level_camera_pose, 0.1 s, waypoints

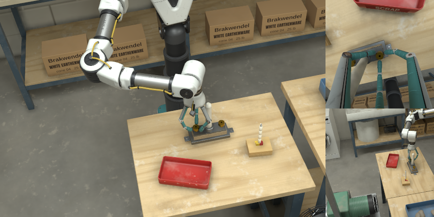R 9 1455 1238, 0 100 0, -80 0 60, 32, tips 0 -22 199, 20 11 199, -20 11 198. Camera 1519, -6 73 68, 100 8 0
R502864559500600500420500560032t500500500i500500500m500500500

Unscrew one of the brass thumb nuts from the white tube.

R502864560500600500459500591024t500505499i493497498m506497499
